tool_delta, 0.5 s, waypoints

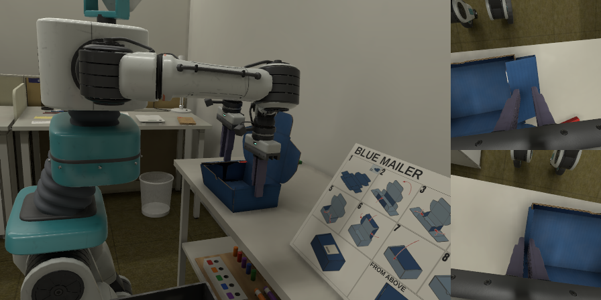R 127 388 964, 1 100 -1, -42 1 91, 8. L 27 346 1183, -5 99 10, -42 -11 90, 26. Base. Camera 447, 2 27 96, 100 -8 0

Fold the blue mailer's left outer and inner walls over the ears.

R500500501501500500497 L500504523493500500500 B500500500
